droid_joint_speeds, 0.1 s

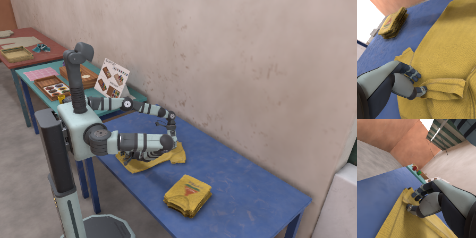R joints 87 27 37 119 -21 -3 -114, 276 49 26, -13 47 -87, -3 88 48, 20, tips 13 23 104, 18 56 105, 3 56 105, -11 56 102. L joints 88 -11 26 28 3 -66 -89, 569 -10 26, -8 22 -97, 19 96 20, 23, tips 12 -22 104, 18 -57 105, 4 -57 105, -11 -58 102. Torso joints 734. Base. Camera -253 -1327 1151, 48 71 -51, 83 -55 2

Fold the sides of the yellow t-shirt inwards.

[0.22, 0.08, 0.00, 0.20, 0.05, 0.02, 0.09, 0.72, 0.000, 0.000, 0.000, 0.000, 0.000, 0.000, 0.000, 0.000, 0.000, 0.000, 0.000, 0.000, 0.31, 0.09, 0.07, 0.43, 0.02, 0.12, 0.05, 0.68, 0.000, 0.000, 0.000, 0.000, 0.000, 0.000, 0.000, 0.000, 0.000, 0.000, 0.000, 0.000, -0.002, 0.000, 0.000, 0.00]
